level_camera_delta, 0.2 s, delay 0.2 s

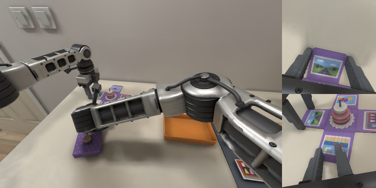R -176 361 368, -16 58 80, 98 0 19, 22. L -245 365 479, 0 100 0, 19 0 98, 62. Base. Head 5 38. Camera 377, 0 61 79, 100 0 0

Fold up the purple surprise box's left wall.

R500503500499500500500 L499501500499500494498 B500500500
